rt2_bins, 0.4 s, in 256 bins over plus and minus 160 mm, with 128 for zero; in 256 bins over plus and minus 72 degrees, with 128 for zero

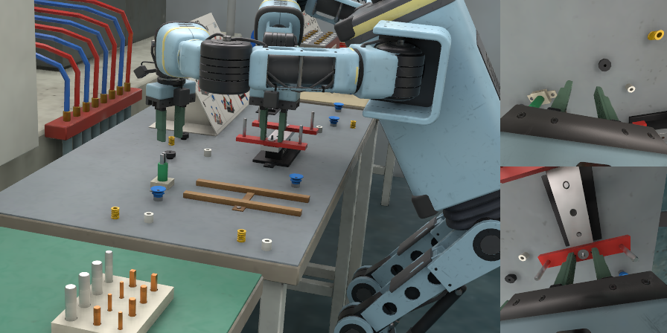R 352 53 74, 0 0 -100, -100 0 0, 31. L 567 162 78, 0 1 -100, -44 -90 -1, 42. Base. Camera -25 1723 581, 23 -92 -32, -96 -27 6

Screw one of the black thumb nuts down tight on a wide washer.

0 155 96 156 128 128 128 158 140 92 102 128 128 128 158 128 128 128
